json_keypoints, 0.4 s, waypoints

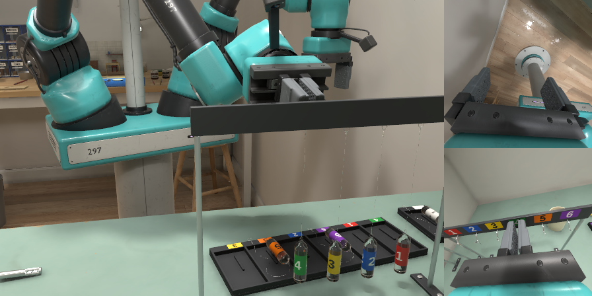R 776 -49 235, 93 -30 -21, -31 -95 0, 6. L 420 299 182, 0 0 -100, 0 -100 0, 94. Camera 1114 -333 329, -84 45 -31, 47 88 -1
{"right": {"points": [664.5, -12.0, 259.2, 780.2, -36.1, 234.6, 772.1, -60.9, 234.5]}, "left": {"points": [420.0, 298.6, 301.9, 420.0, 241.6, 181.9, 420.0, 355.6, 181.9]}}

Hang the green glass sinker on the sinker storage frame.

{"right": {"points": [668.0, -13.9, 255.4, 783.8, -37.6, 230.8, 775.5, -63.1, 230.7]}, "left": {"points": [420.1, 298.6, 301.9, 420.1, 241.6, 181.9, 420.1, 355.6, 181.9]}}
